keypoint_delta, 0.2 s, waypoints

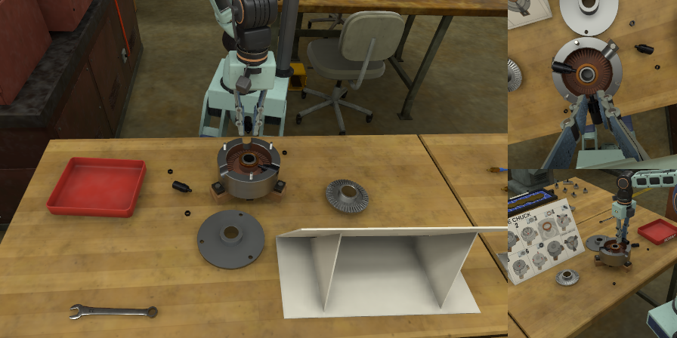R 17 538 650, 0 100 0, -100 0 -7, 21. Base. Camera 1583, 4 73 69, 100 -6 0

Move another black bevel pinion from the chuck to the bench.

R476485505477500498518500505
